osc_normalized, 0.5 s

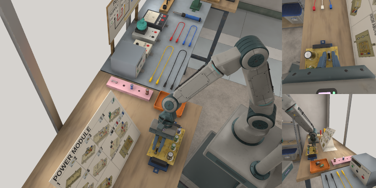R 329 411 73, -18 54 -82, 95 33 0, 16. Camera 115 844 1140, 35 -46 -82, -76 -65 5

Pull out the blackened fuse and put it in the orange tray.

[0.000, 0.008, -0.062, 0.000, 0.000, 0.000, 0.70]
